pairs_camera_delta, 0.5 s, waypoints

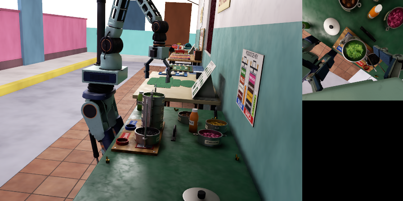R 31 -108 1515, -6 97 25, 73 21 -65, 138. Base. Camera 548, 5 -97 -25

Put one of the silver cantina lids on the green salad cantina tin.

position x=+28 y=+19 z=+100 rotation rx=-0.4 ry=+4.4 rz=+1.5 grip=-46 | base forward=+0 left=+0 turn_left=+0.0
